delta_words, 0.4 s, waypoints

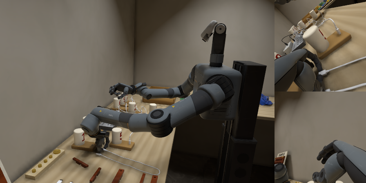R -120 351 1211, -40 36 -84, -81 -56 14, 34, tips 17 21 123, 26 72 125, 6 72 125, -13 40 67. L -170 602 997, 0 100 1, -25 1 -97, 0, tips 17 -33 107, 25 -56 109, 6 -44 64, -13 -42 57. Base. Camera 607, 1 26 97, 100 -3 0

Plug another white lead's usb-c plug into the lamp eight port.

R right 0 open 1t500500500i500500500m500501500r500500500 L right 2 up 50 away 2 tipnear 3 ccw 4 close 1t502490496i499510494m500500499r500500500 B500500500
